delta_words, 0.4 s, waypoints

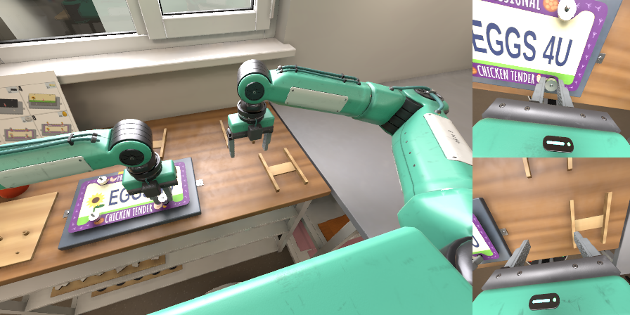R 38 406 395, 0 100 1, 96 0 27, 92. L -201 466 267, 0 100 0, 96 0 27, 24. Base. Head -16 48. Camera 523, 0 75 67, 100 0 0

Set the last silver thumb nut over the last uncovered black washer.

R right 0 tipaway 0 L down 7 close 8 B500500500 E500500
